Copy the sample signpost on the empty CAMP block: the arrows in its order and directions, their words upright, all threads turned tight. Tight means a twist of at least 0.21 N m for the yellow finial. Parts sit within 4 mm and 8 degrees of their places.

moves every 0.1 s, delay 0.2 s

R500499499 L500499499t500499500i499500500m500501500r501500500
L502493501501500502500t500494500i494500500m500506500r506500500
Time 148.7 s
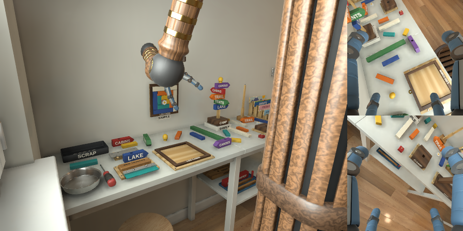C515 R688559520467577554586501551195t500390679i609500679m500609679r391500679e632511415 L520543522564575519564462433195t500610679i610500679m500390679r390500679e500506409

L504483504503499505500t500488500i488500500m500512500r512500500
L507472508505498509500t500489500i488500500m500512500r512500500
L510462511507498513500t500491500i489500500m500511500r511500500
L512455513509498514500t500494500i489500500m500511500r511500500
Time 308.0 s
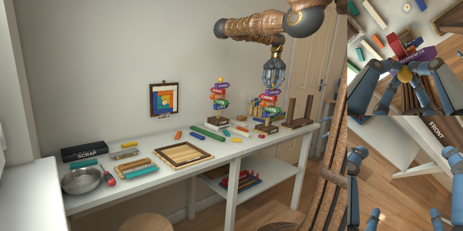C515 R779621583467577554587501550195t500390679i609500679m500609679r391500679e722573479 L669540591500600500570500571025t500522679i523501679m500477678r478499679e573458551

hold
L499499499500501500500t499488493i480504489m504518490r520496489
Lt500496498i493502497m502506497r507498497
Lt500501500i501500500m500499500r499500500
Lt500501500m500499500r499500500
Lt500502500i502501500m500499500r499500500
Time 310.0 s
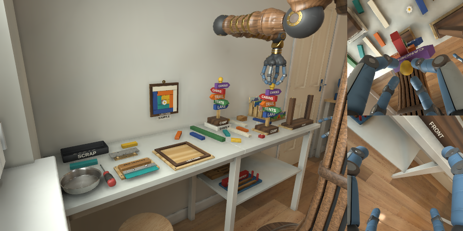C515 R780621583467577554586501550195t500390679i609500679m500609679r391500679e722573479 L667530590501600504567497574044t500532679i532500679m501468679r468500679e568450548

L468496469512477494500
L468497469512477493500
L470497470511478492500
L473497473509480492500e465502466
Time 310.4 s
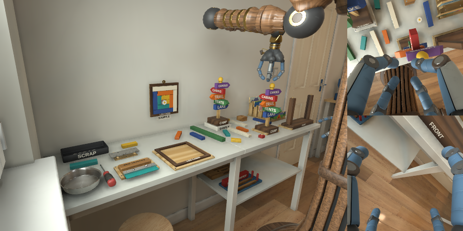C515 R779621583467577555586501550195t500390679i609500679m500609679r391500679e722573479 L656526580503598520543481588044t500532679i532500679m501468679r468500679e554447538

L479498479507484494500e475503474
L486499485504489496500
L494499492502495498500
hold
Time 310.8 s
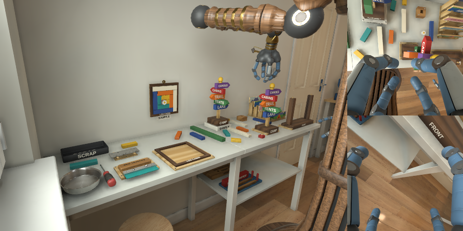C515 R779621583467577555587501550195t500390679i609500679m500609679r391500679e723573479 L643525568506593537510463592044t500532679i532500679m501468679r468500679e537449522

hold
hold
hold
L500500499
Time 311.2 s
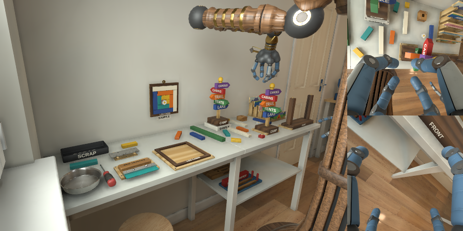C515 R779621583467577554587501550195t500390679i609500679m500609679r391500679e723573479 L643525568506592538507462592044t500532679i532500679m501468679r468500679e537449522

hold
hold
hold
hold
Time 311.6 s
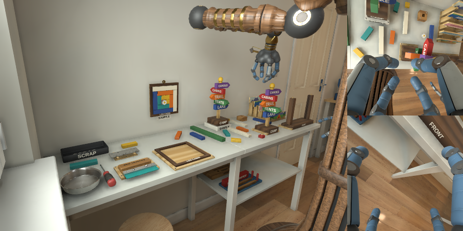C515 R779621583467577554587501550195t500390679i609500679m500609679r391500679e723573479 L642525568506592538508462592044t500532679i532500679m501468679r468500679e537449522

hold
hold
hold
hold
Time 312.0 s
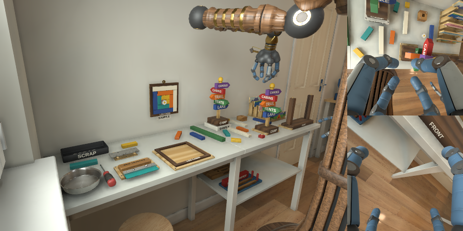C515 R779621583467577554587501550195t500390679i609500679m500609679r391500679e723573479 L643525568506592538508462592044t500532679i532500679m501468679r468500679e537449522

done
